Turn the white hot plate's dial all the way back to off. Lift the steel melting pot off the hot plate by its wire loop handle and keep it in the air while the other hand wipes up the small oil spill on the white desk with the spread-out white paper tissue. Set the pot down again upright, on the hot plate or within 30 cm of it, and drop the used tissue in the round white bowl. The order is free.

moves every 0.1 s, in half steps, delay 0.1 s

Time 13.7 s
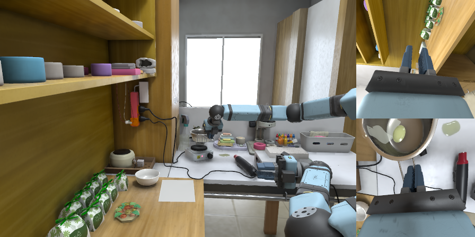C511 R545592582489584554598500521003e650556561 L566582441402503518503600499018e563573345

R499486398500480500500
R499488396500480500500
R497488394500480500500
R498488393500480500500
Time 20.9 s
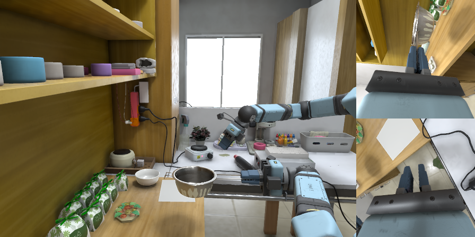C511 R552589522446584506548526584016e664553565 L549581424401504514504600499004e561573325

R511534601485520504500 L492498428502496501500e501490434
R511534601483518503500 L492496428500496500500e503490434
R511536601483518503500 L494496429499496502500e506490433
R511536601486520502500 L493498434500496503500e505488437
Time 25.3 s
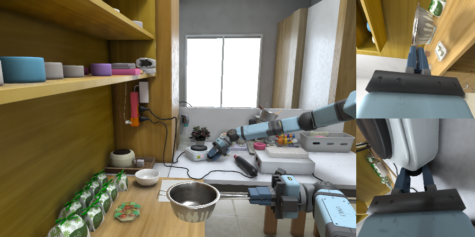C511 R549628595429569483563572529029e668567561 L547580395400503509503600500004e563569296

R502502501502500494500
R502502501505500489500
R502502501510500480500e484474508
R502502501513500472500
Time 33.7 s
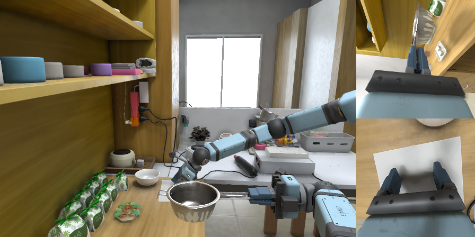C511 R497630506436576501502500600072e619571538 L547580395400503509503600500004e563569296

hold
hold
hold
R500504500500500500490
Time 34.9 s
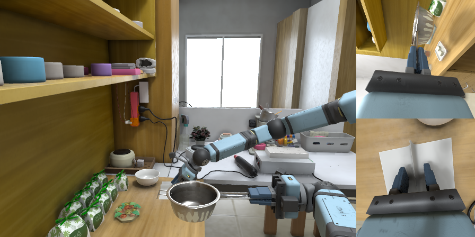C511 R497630506435576502502499600032e618571538 L547580395400503509503600500004e563569296

R500504500498500499490
R500504500500500500490
R500504500500500500490
R500504500500500500492
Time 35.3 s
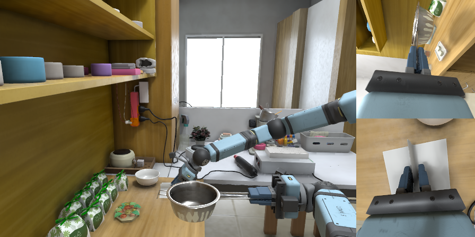C511 R497630506435576501502500600013e618571538 L547580395400503509503600500004e563569296

R500504500500500500494
hold
R500504500498500499495
hold
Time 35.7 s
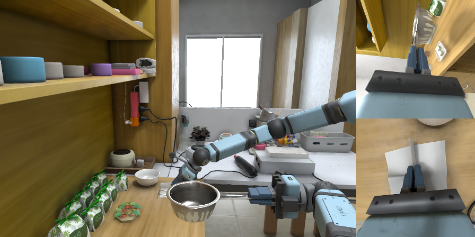C511 R497630506435576501502500600002e619571538 L547580395400503509503600500004e563569296

hold
hold
hold
hold
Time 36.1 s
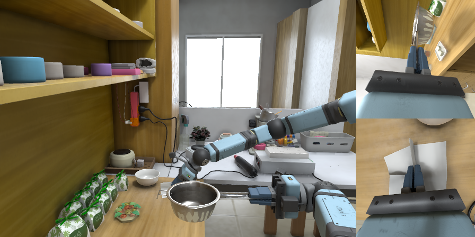C511 R497630506436576501502500600002e618571538 L547580395400503509503600500004e563569296

hold
R503494502
R508480506
R515454510
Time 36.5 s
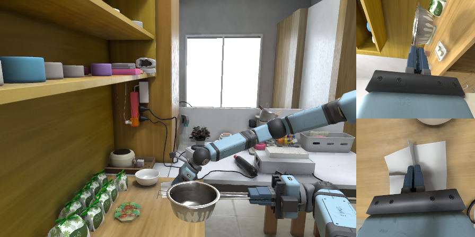C511 R498629506436577501502500600002e619571538 L547580395400503509503600500004e563569296

R521432512
R526416519
R531412525500502500500
R539420535501504498500
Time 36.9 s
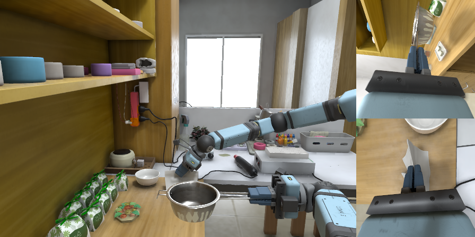C511 R503613510436576501502500600002e623565545 L547580395400503509503600500004e563569296

R546436545501508498500e543460543
R554456558500512497500
R563474570500516497500
R567482578498518499500
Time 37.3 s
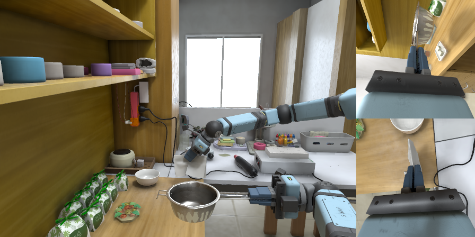C511 R514601521437577506509500600002e633556554 L547580395400503509503600500004e563569296

R569484579498520499500
R570486580500522497500
R570488580501520496500
R570488577500520497500
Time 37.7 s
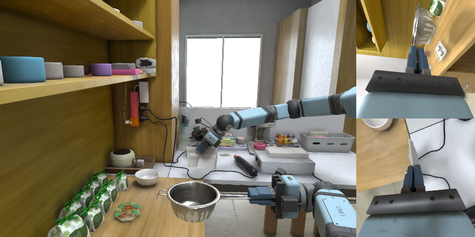C511 R529597538439578515525500597002e649551562 L547580395400503509503600500004e563569296

R570486577498520496500
R570486580498520496500
R570486580500520497500
R570488580500522497500
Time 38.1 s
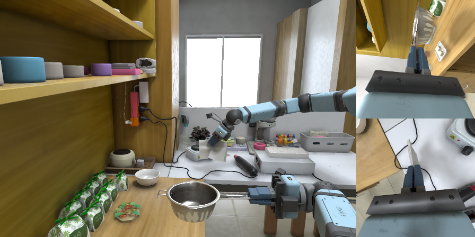C511 R545594556444580523539501592002e665544567 L547580395400503509503600500004e563569296

R568488581500522497500
R559494582500518497500
R547502585500516497500
R531514591498516496500
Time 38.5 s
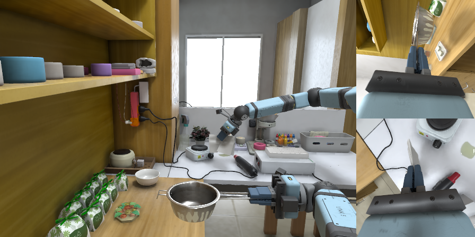C511 R559593574449581530552500586002e679537569 L547580395400503509503600500004e563569296

R518524594498516496500
R509532597500514497500
R504534597500512497500
R503532588498510496500
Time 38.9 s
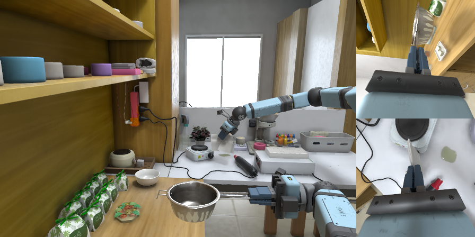C511 R562598595455583534560500580002e680536569 L547580395400503509503600500004e563569296

R504528574498508496500e477510498
R502518553498506499500e481506499
R499510532500504500500e488504499
R501506513
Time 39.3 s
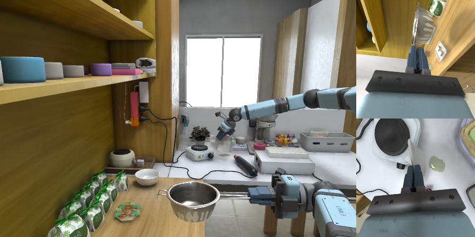C511 R563603609458584535564500576002e676539569 L547580395400503509503600500004e563569296

R499500504
hold
R500500500500502500500
hold
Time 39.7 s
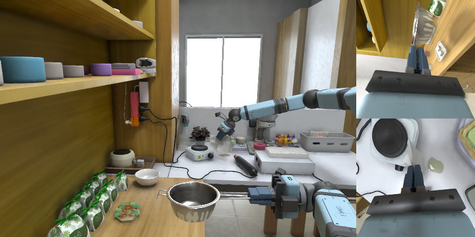C511 R563604610459584535565500576002e675539569 L547580395400503509503600500004e563569296

hold
hold
hold
hold
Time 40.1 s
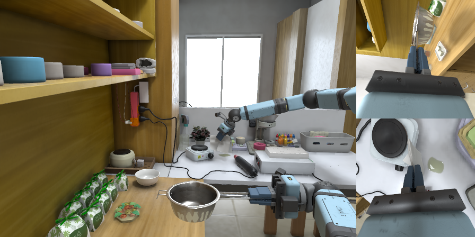C511 R563604610459584535565500576002e675539569 L547580395400503509503600500004e563569296

hold
R504510508
R510524517
R516542529
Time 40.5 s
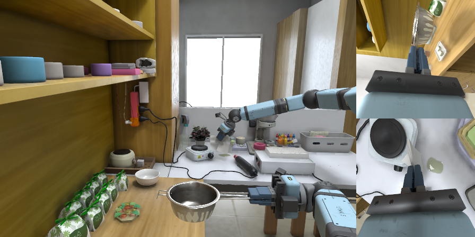C511 R564605611459584536565500576002e675539569 L547580395400503509503600500004e563569296

R522554538
R524562542
R522562541
R522556535
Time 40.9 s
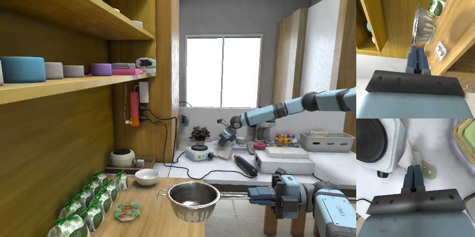C511 R568617620459584535565500576002e674542568 L547580395400503509503600500004e563569296

R521548530
R518542523
R516538519
R512530514
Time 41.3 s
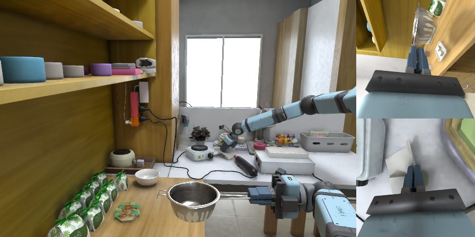C511 R572628626459584535565500576002e672547568 L547580395400503509503600500004e563569296

R503520510
R480510510
R462504515
R477504511
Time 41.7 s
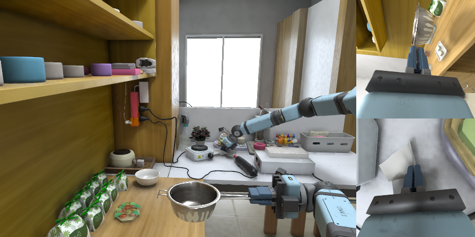C511 R570631628459584535565500576002e669550567 L547580395400503509503600500004e563569296

R509504501
R549504491
R576504483
R564504487
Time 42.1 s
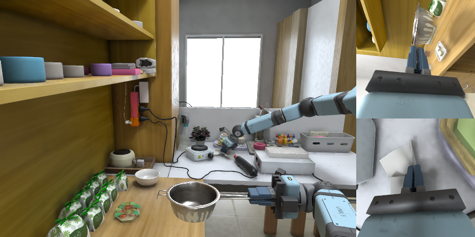C511 R575631628459584536565500576002e670549567 L547580395400503509503600500004e563569296

R530504497
R481504509
R444504519e441528492
R430504521
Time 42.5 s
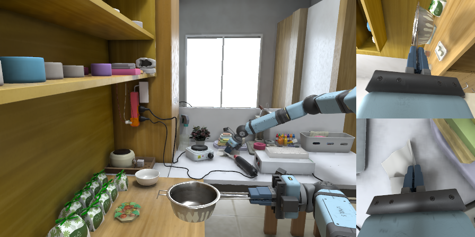C511 R577631628459584535565500576002e676546568 L547580395400503509503600500004e563569296

R442504520
R485504507
R531504495
R567504489
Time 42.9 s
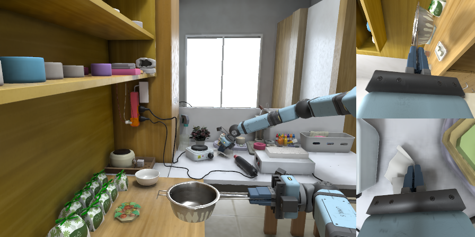C511 R570631631459584536565500576002e665551566 L547580395400503509503600500004e563569296

R580504484
R555504488
R516504499
R469504512
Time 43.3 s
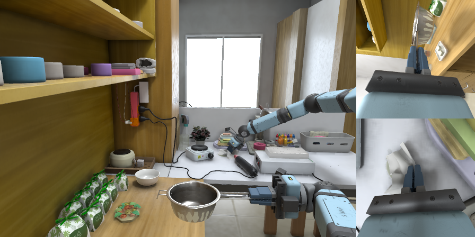C511 R582631628458584536565500576002e677545568 L547580395400503509503600500004e563569296

R436504523
R432504523
R452504515
R499504504
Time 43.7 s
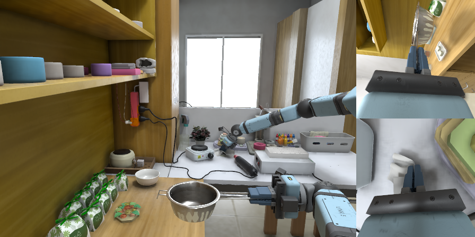C511 R571631632459584535565500576002e668551566 L547580395400503509503600500004e563569296

R542504493
R570504484
R574504479
hold
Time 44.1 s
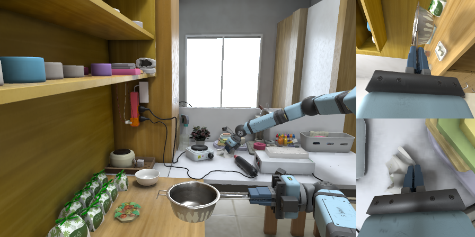C511 R580631630459584536565500576002e673548567 L547580395400503509503600500004e563569296

R497504498
R453504508
R427504516e429536489
R432504515
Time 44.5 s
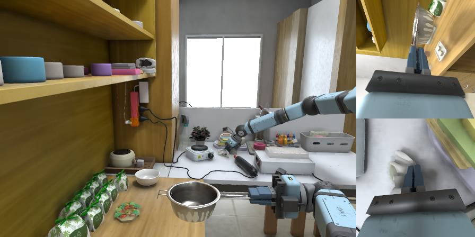C511 R576631630459584535565500576002e674548568 L547580395400503509503600500004e563569296

R457504509
R508504496
R550504485
R571504480
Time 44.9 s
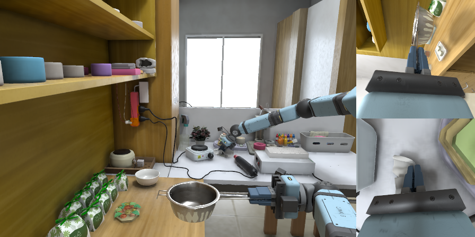C511 R572631631459584536565500576002e667551566 L547580395400503509503600500004e563569296

R567504479
R530504489
R484504501
R442504512
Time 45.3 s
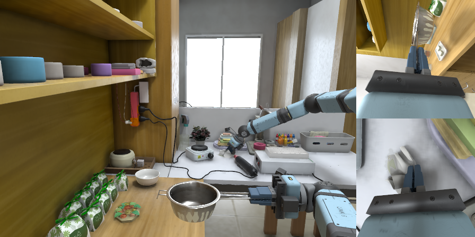C511 R581631627459584536565500576002e677545568 L547580395400503509503600500004e563569296

R423504518
R441504514
R474504506
R520504492
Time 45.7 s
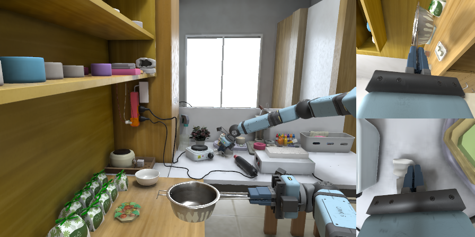C511 R569631630459584535565500576002e666552566 L547580395400503509503600500004e563569296

R558504480
R572504478
R560504482
R516504494
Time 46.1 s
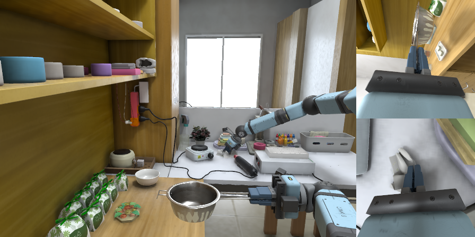C511 R579631626458584536565500576002e675547568 L547580395400503509503600500004e563569296

R471504506e471510496
R436504513
R424504520
R449504513
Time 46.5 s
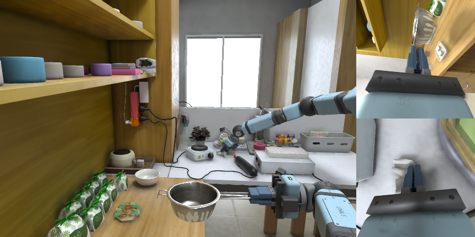C511 R571631628459584535565500576002e671548567 L547580395400503509503600500004e563569296

R487504501
R533504489
R566504481
R571504480
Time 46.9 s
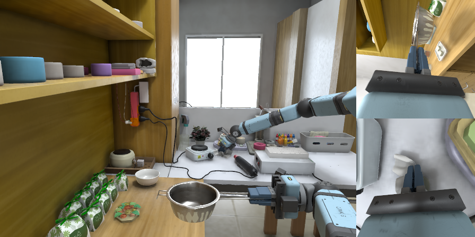C511 R571631627459584536565500576002e668550566 L547580395400503509503600500004e563569296

R550504485
R505504496
R461504509
R431504517
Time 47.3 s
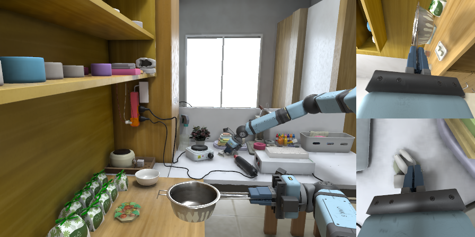C511 R577631625459584535565500576002e676546568 L547580395400503509503600500004e563569296

R427504516
R457504509
R500504497
R547504487
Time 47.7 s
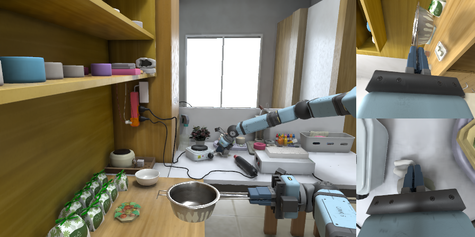C511 R566631627459584535565500576002e664552565 L547580395400503509503600500004e563569296

R573504481
R562504483
R530504489
R487504501
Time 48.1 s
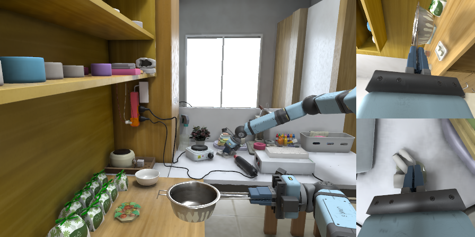C511 R577631623458584536565500576002e675547568 L547580395400503509503600500004e563569295

R461504509
R467504508
hold
hold
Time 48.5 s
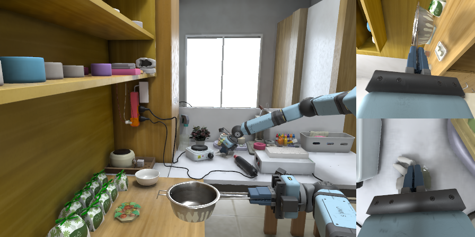C511 R571631624459584535565500576002e671549567 L547580395400503509503600500004e563569296

R500504500
R496504502
R474504506e475506494
R455504507
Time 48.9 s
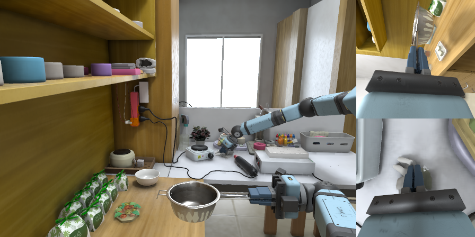C511 R570631625459584535565500576002e670550567 L547580395400503509503600500004e563569296

R469504502
R501504496
R540504485
R568504477
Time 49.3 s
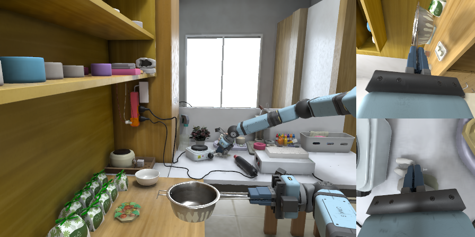C511 R566631624459584536565500576002e665551566 L547580395400503509503600500004e563569296

R562504478
R534504487
R489504502
R452504515
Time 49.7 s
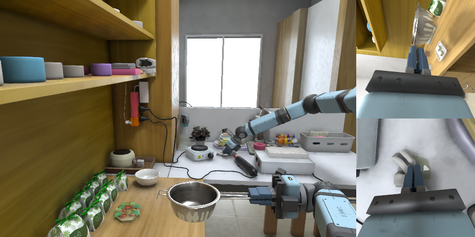C511 R576631621459584536565500576002e675546568 L547580395400503509503600500004e563569296

R434504524
R438504524
R475504514
R518504503
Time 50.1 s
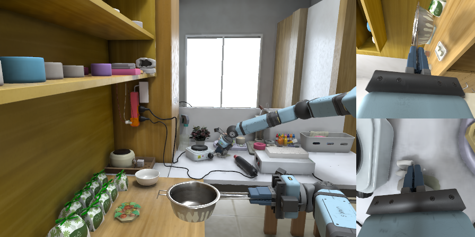C511 R563631625459584535565500576002e664552565 L547580395400503509503600500004e563569296

R558504495
R580504488
R570504489
R542504496
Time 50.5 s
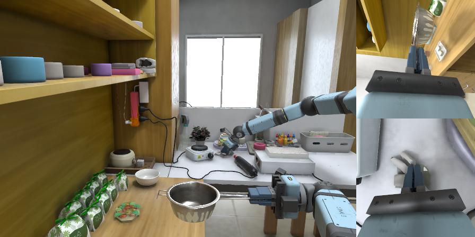C511 R575631623458584536565500576002e673548567 L547580395400503509503600500004e563569296

R496504509
R456504520
R435504525e432532488
R440504526
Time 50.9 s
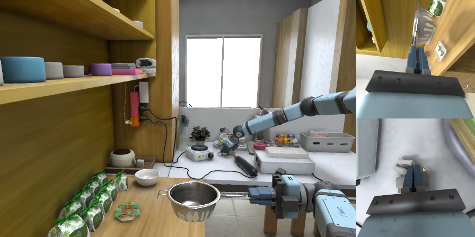C511 R571631625459584535565500576002e672549567 L547580395400503509503600500004e563569296

R474504516
R518504503 Le497494500
R558504495
R580504488
